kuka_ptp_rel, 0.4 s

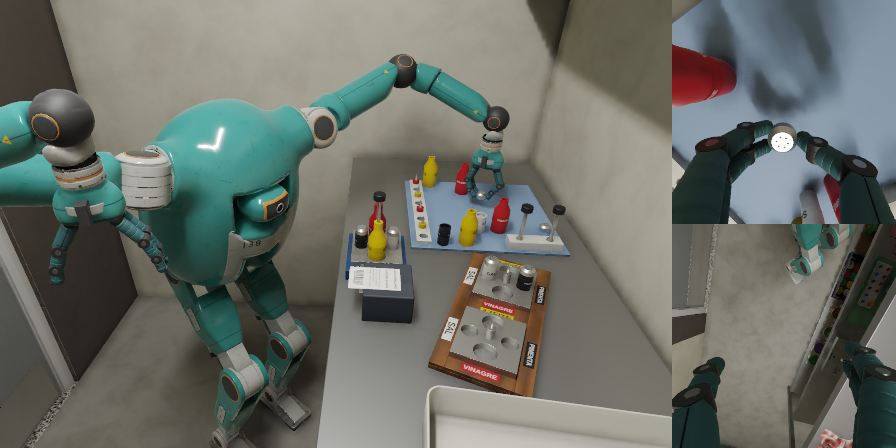R joints 116 126 -59 130 127 -108 -22, 270 -386 286, 0 0 -100, 50 87 0, 126, tips 0 -75 146, 12 74 147, -12 74 147. L joints 41 113 -49 79 -61 66 -11, 374 655 57, 0 0 -100, 99 13 0, 23, tips 0 21 145, 12 -20 146, -12 -20 146. Torso joints 408. Base. Camera 902 -547 707, -59 61 -53, 72 69 0

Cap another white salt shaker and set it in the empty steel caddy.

R: PTP_REL {A1 0.14, A2 -0.09, A3 0.35, A4 0.27, A5 0.28, A6 -0.15, A7 0.50}
L: PTP_REL {A1 -0.12, A2 0.04, A3 -0.22, A4 -0.22, A5 0.38, A6 -0.20, A7 -0.45}
L: GRIP(8.8)
SET_base({forward 43.4, left -56.2, turn_left 7.14})
